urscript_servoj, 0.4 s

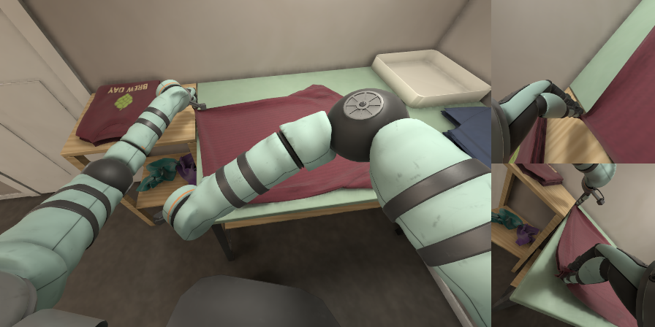R joints 107 1 -100 98 82 -98 156, 366 154 53, 6 0 -100, 99 9 6, 0, tips 11 34 106, 19 44 106, 6 47 107. L joints 56 31 -19 55 32 -56 44, 738 316 52, 26 5 -96, -95 -17 -26, 0, tips 10 -40 104, 18 -38 104, 3 -43 107. Torso joints 227. Base. Camera 148 14 540, 57 11 -81, 15 -99 -2
servoj([1.8689, 0.0170, -1.7479, 1.7130, 1.4267, -1.7129, 2.7160]) # right
rq_move(255) # right
set_thumb([0.011, 0.034, 0.106]) # right
set_index([0.019, 0.044, 0.106]) # right
set_middle([0.006, 0.047, 0.107]) # right
servoj([0.9746, 0.5434, -0.3255, 0.9557, 0.5589, -0.9734, 0.7692]) # left
rq_move(255) # left
set_thumb([0.010, -0.040, 0.104]) # left
set_index([0.018, -0.038, 0.104]) # left
set_middle([0.003, -0.043, 0.107]) # left
set_torso([0.227])
set_base([0.000, 0.000, 0.0000])

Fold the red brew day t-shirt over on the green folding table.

servoj([1.8491, -0.0150, -1.7577, 1.6781, 1.4060, -1.7028, 2.7087]) # right
set_thumb([0.017, 0.072, 0.086]) # right
set_index([0.015, 0.021, 0.093]) # right
set_middle([0.004, 0.031, 0.099]) # right
servoj([0.9612, 0.5453, -0.3263, 0.9400, 0.5569, -0.9491, 0.7598]) # left
rq_move(254) # left
set_thumb([0.017, -0.072, 0.086]) # left
set_index([0.014, -0.019, 0.093]) # left
set_middle([0.004, -0.029, 0.099]) # left
set_base([0.000, 0.000, 0.0005])
